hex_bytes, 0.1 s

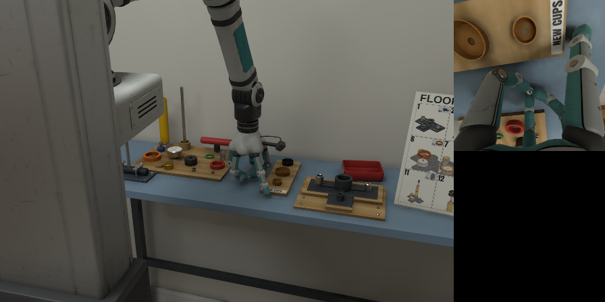R 49 584 1201, 0 100 0, -99 0 -14, 9, tips 0 -13 132, 100 -32 140, 8 11 132, -7 9 132, -102 -33 138. Base. Camera 1356, -1 38 92, 100 2 0

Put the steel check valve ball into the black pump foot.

800800800800800800F65800800800800800800800800800800800800800800800800800800
